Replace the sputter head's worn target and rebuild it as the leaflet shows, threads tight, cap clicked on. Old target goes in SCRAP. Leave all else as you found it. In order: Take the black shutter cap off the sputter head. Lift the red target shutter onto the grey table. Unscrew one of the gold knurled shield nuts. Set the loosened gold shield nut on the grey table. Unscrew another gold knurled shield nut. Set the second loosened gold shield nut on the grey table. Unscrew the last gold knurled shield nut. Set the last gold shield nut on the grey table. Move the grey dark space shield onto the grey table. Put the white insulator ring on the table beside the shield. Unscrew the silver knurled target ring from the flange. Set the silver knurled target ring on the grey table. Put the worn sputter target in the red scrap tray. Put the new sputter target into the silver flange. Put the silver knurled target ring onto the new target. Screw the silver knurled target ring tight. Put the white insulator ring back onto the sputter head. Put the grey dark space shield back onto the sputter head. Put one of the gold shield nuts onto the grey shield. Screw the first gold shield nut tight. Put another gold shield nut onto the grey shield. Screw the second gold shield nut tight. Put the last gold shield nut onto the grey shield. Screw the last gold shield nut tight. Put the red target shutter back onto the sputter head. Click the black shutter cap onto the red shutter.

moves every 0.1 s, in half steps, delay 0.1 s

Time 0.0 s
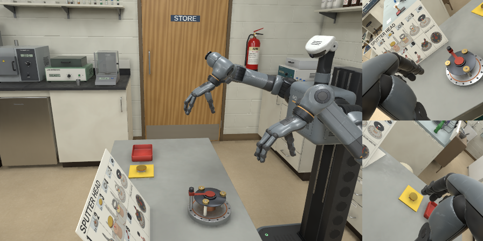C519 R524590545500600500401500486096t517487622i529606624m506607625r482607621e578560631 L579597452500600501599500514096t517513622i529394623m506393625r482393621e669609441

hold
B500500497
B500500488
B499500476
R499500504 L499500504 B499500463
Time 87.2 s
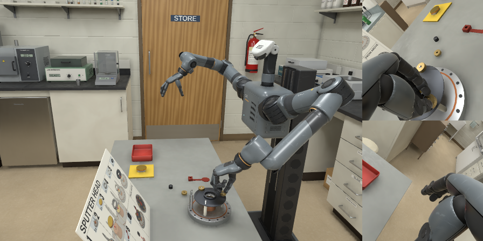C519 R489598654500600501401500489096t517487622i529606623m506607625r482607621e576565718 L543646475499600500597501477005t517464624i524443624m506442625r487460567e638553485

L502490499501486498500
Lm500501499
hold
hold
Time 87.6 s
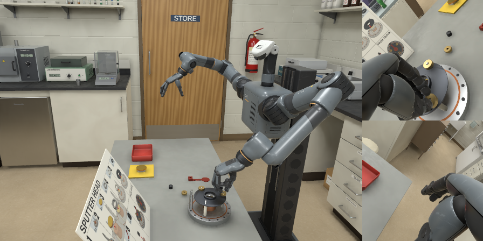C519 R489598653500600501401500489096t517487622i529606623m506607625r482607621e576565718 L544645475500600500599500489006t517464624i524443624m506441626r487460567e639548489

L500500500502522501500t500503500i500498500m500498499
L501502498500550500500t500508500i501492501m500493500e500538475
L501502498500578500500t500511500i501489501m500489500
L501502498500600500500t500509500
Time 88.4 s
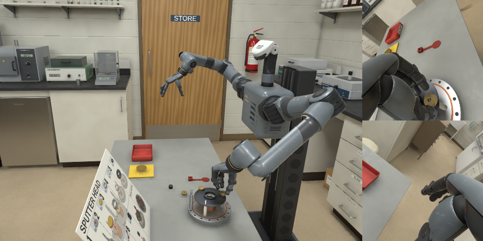C519 R489598653500600501401500489096t517487622i529606623m506607625r482607621e576565718 L544645474499600500538500407028t517475624i525431625m506431625r487460567e628560477

L498500499499610498500
L499500502499612498500
L499502502498612499500
L499502502498612499500
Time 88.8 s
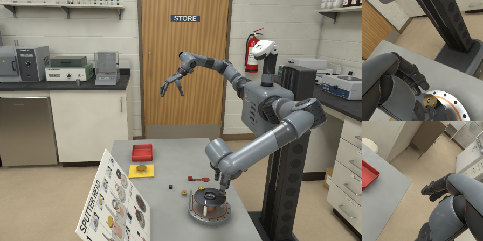C519 R489598653500600501401500489096t517487622i529606623m506607625r482607621e576565718 L543645474499600501456500410028t517475624i525431625m506431625r487460567e611568472

L499502502496612499500
L499502504496612499500e464502503
L499502504496612499500
L499502504496612499500
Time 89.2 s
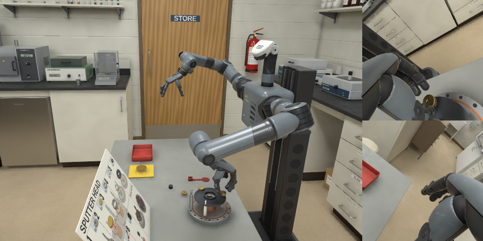C519 R489598653500600501401500489096t517487622i529606623m506607625r482607621e576565718 L543645474499600501404499472028t517475624i525431625m506431625r487460567e601572472

L501502502496612499500
L501502502498612501500
L499500502498612501500
L502500501498610501500
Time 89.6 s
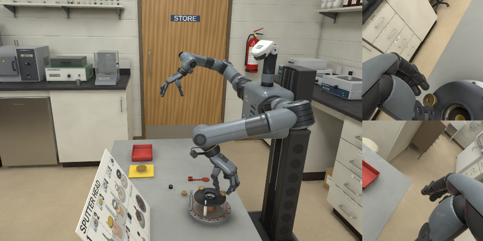C519 R489598653500600501401500489096t517487622i529606623m506607625r482607621e576565718 L543645474499600501415499553028t517475624i525431625m506431625r487460567e602569472

L502498501498610501500
L502498499498612501500
L502498499498612501500e596472522
L502498501498612501500
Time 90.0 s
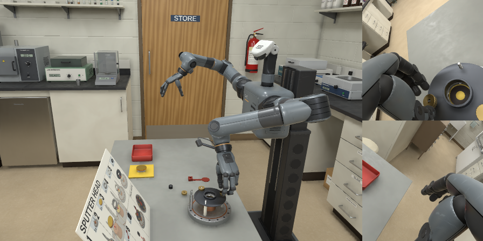C519 R489598653500600501401500489096t517487622i529606623m506607625r482607621e576565718 L543645474500600501483499598028t517475624i525431625m506431625r487460567e616564474

L501498502498612501500
L504500499498602499500
L502506499499564502500
L501514498
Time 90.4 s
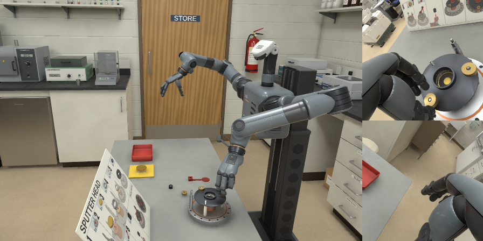C519 R489597653500600501401500489096t517487622i529606623m506607625r482607621e576565718 L544645474501600499556500583028t517475624i525431625m506431625r487460567e636558482

L498518499
L498516499
L500508500500500500500
hold
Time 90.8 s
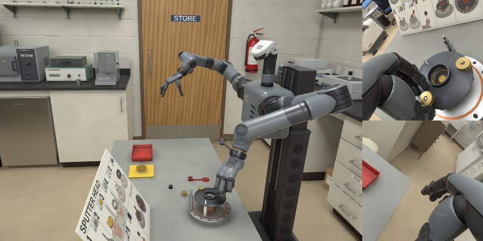C519 R489598653500600501401500489096t517487622i529606623m506607625r482607621e576565718 L543649475500600500559500580028t517475624i525431625m506431625r487460567e637557483

hold
hold
L501502498t500497500i500504500m500503500
Lt500494500i499507500m500506500
L498502499500498500500
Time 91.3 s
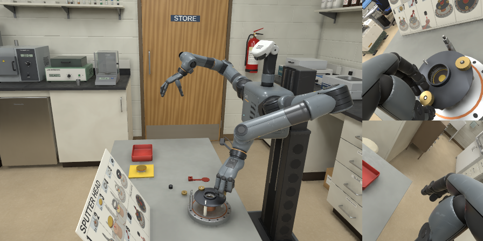C519 R489598653500600501401500489096t517487622i529606623m506607625r482607621e576565718 L543649474500600500560500580027t517475624i525432625m506431625r487460567e637557482

L498500501500496500500t500495500i499507500m500506500
L498500499500492500500t500501500i500501499m500506500
L500500500500484500500i500501499m500506500
L499502502502464501500m500506500e476514483
